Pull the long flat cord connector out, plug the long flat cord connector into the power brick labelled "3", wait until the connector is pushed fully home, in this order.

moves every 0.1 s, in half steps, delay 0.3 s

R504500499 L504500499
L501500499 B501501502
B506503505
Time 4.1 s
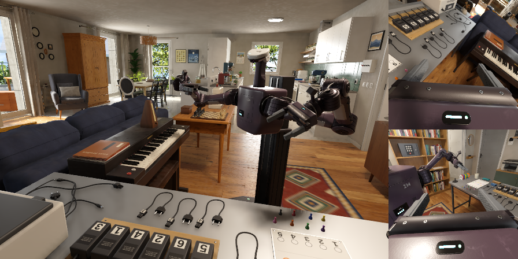C516 R508534579564507424424495436110e513565686 L575555452414550493476471593110e677562505

B513505510
B520507515
B528509519
B535511522
B540512526
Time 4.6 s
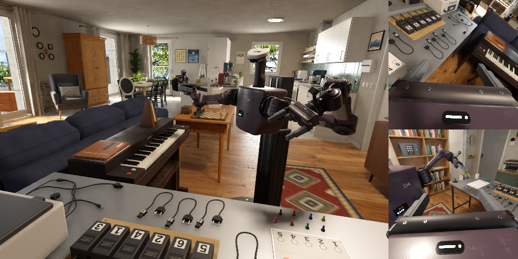C516 R506534574566507425425495434110e509565683 L575555449414550491474471592110e675561504

B544514531
B548516534
B552517536
B554518538
B556519539
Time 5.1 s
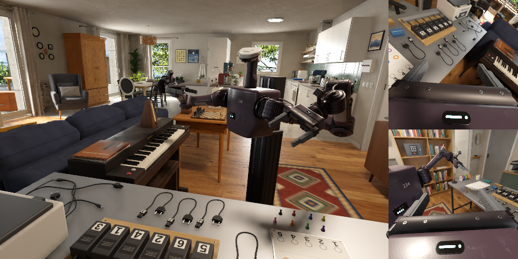C516 R490534550573507432432495427110e485565660 L572555432415550482464471589110e667561498

B558520540
B559520541
B558520541
B556520540
B555519538
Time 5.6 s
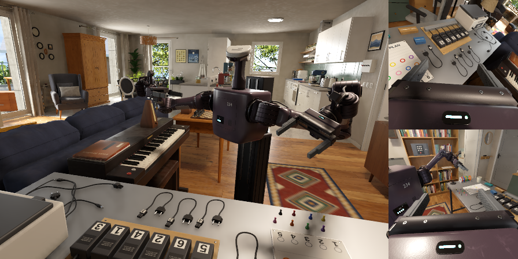C516 R474534511583507444444495417110e452565621 L573555407419550470451471582110e657561487

B552518536
B548516534
B544515531
B539513527
B534511523
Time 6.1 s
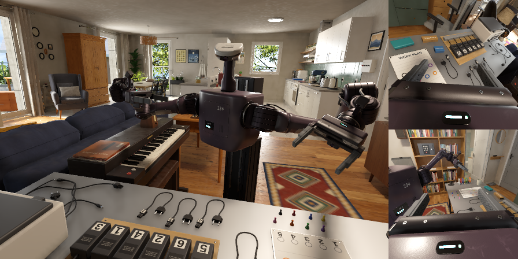C516 R463534471590507457457495410110e425565575 L577555383424550458440471574110e648561475

B528509520
B522507515
B515505511
B508502506
hold
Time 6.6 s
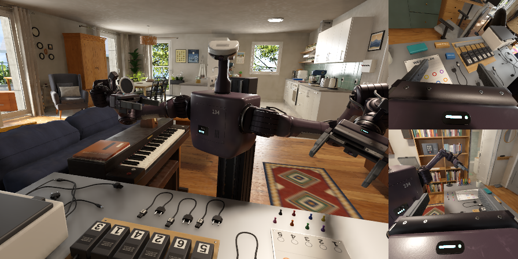C516 R460534445594507466466495406110e412565543 L581555368428550451433471568110e643561466

hold
hold
hold
hold
hold
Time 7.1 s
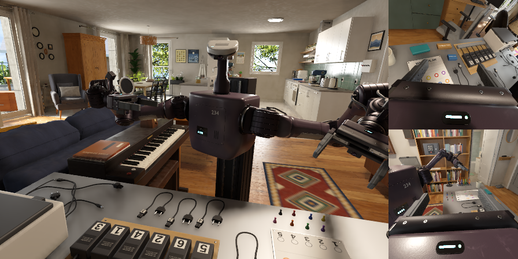C516 R460534442594507467467495406110e409565537 L582555367429550450432471567110e642561464

hold
hold
R486516494506510503460
R474532483511522506460
R467542478514528506460
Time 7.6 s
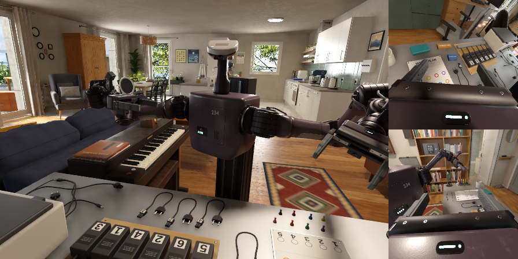C516 R460534442594507467467495406110e409565536 L582555366429550450432471567110e642561464

R463546477514530506500
R462546475515532508460
R462546475515532508462
R460548477515530508500
R460548477517532507500
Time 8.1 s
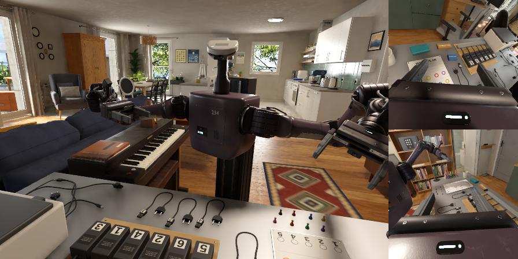C516 R452545436584517448447503415076e409565542 L582555366429550450432471567110e642561464

R460548477515532508500
R460546479515532508500
R460546479515532508500
R461546478515532508500
R459548478515530508500
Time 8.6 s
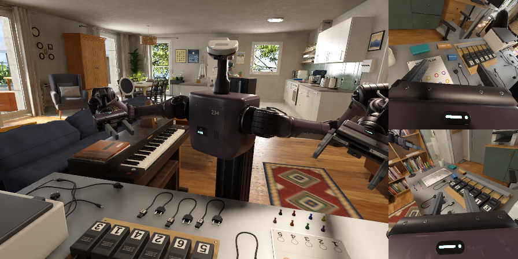C516 R441558428563531429424510436045e410565547 L582555366429550450432471567110e642561464

R459548478515530508500
R459546481517532507500
R460546482518532508500
R460546482517532509500
R459546481515532508500
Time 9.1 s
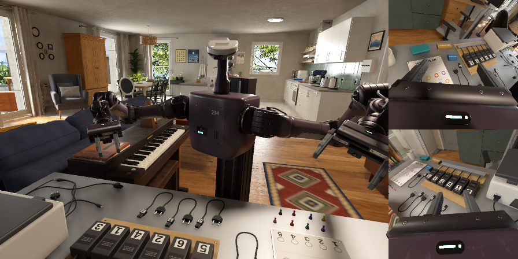C516 R429572421538547420408511463045e410566547 L582555366429550450432471567110e642561464

R459546481515532508500
R458546484515532508500
R460546485515530508500
R460544485515530508500
R464540487515530508500
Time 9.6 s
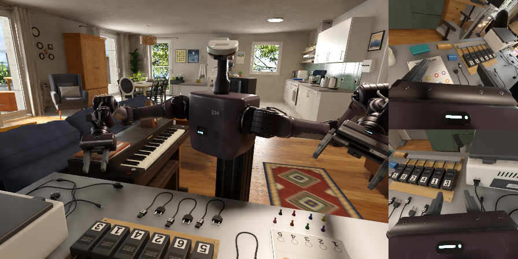C516 R417585415509561421400508495045e410566541 L582555366429550450432471567110e642561464

R469534490512524508500
R482520495507514505500
hold
hold
hold
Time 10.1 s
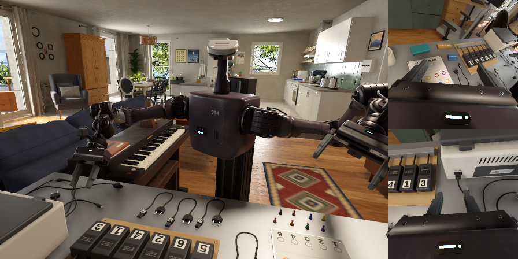C516 R408597411486571431402500520045e410567531 L582555366429550450432471567110e642561464

R500498503
hold
hold
R498498504
hold
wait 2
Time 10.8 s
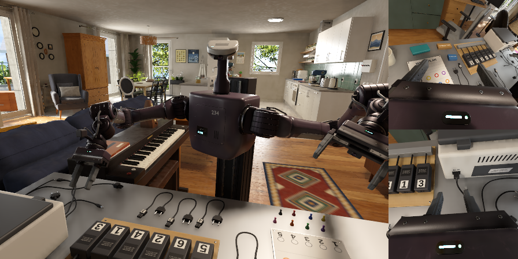C516 R407597411485571431402500521045e410567530 L582555366429550450432471567110e642561464

R496508490
R493520477
R488530465
R482536457499502499500
R483540454
R482538457
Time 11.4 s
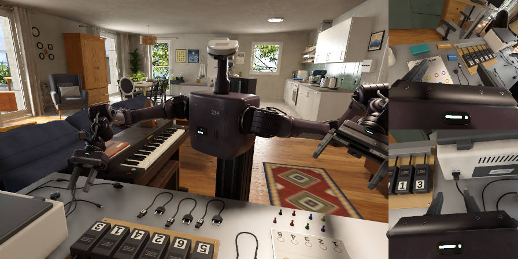C516 R406599409485571431402500521045e410568528 L582555366429550450432471567110e642561464

R485530462
R488522468
R491514475
R495510483
R499504493
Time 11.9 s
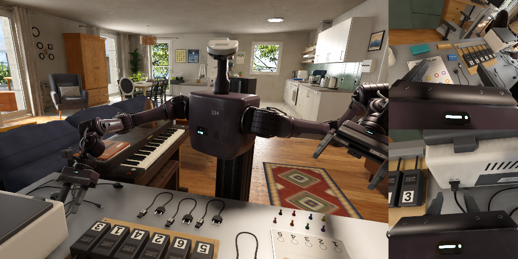C516 R402609396485571431402501522045e413571518 L582555366429550450432471567110e642561464

R500500500499500501500
R500498503
R500498503500500500460
R501498501500500500460
R501498501500500500460
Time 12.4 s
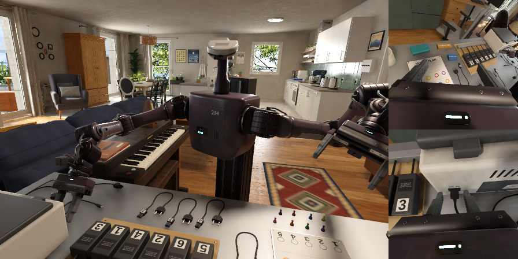C516 R401612391485571431402500522045e414572514 L582555366429550450432471567110e642561464

hold
R500498503500500500470
L500498503
hold
hold
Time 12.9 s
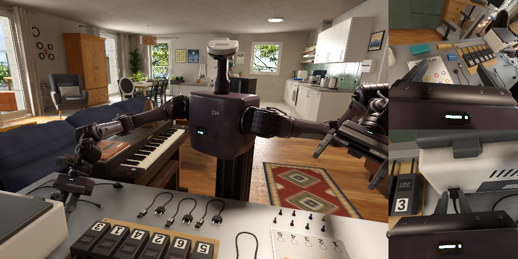C516 R400612392484571431403500523019e414572514 L582555366429550450432471567110e642561464

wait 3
R508498512
R511498525
R515498538
R519498551501498499500
R525498564
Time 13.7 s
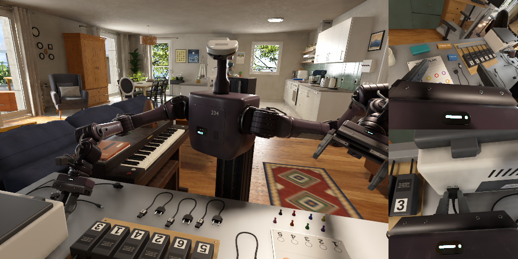C516 R400612392483570431403500523018e414572515 L582555366429550450432471567110e642561464

R528500564
R548508556
R569512543
R584514519
R589516498
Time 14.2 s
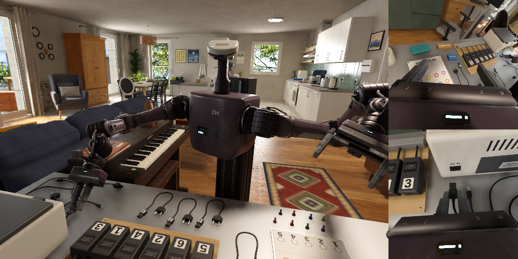C516 R407612406484571431403500523018e412573527 L582555367429550450432471567110e642561464

R586516485
R577514481
R555510480
R531506480
R510502481
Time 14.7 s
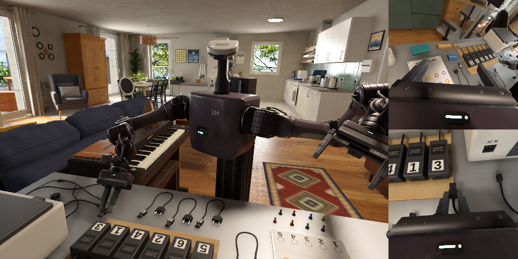C516 R430617407484571431403500523018e413577527 L582555366429550450432471567110e642561464

R501498483
R498498491
hold
hold
hold
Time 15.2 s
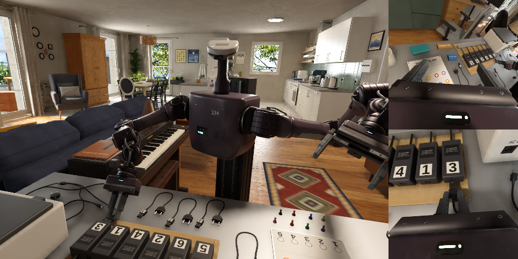C516 R435618402484571431403500523018e415579519 L582555366429550450432471567110e642561464

hold
R497498500
R493496495
R495496491
R498498491
R496500490
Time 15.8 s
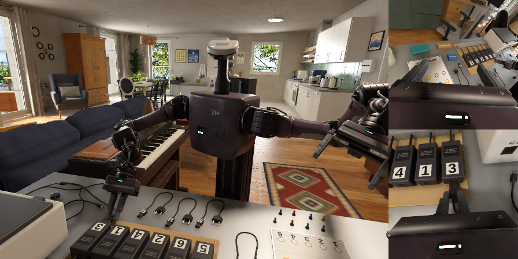C516 R435618401484571431403500523018e415579519 L582555366429550450432471567110e642561464

R495498486
R495496483
R494496478
R494498478
R494498476
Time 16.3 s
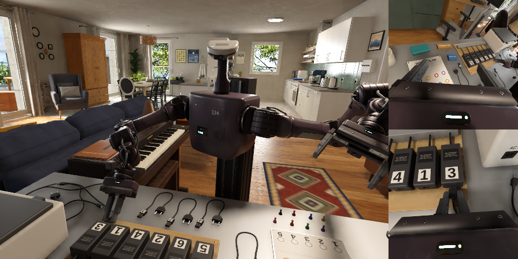C516 R434618398484571432403500522018e416579516 L582555366429550450432471567110e642561464

hold
hold
R498496491
R499496499
R501496504
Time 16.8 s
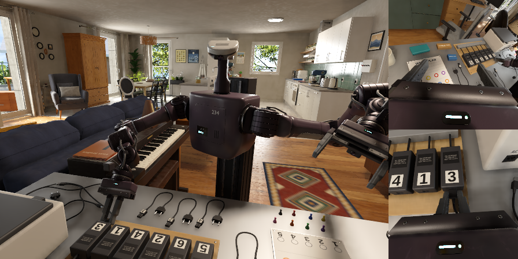C516 R433618396484572432403500523018e417579513 L582555367429550450432471567110e642561463

R503496506
R503496506
hold
hold
hold
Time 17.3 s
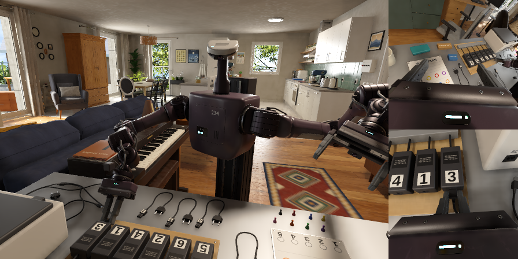C516 R433618396484571432403500523018e416579514 L582555366429550450432471567110e642561464

R503496506497498500527
hold
R503496506500500500500
hold
hold
hold
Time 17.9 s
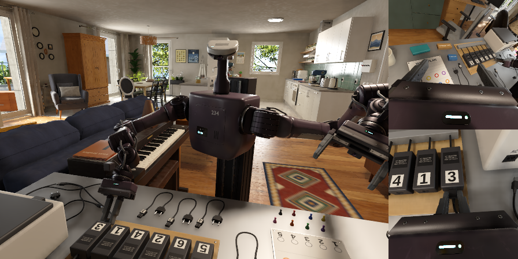C516 R433618396484571431403500522018e416579515 L582555366429550450432471567110e642561464

hold
hold
R500496506
R503482516499500501500
R506462527496500501540
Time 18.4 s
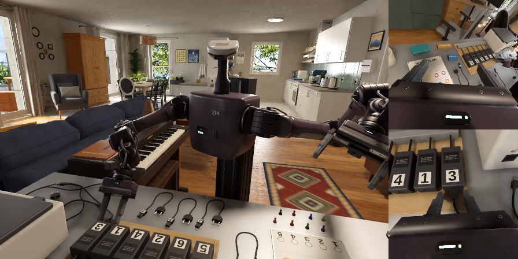C516 R434618397484571431403500523045e416579515 L582555366429550450432471567110e642561464

R509444540496500501540
R510434550497500500540
R513428556496500501540
R512428559496500501540
R510438550497500500540
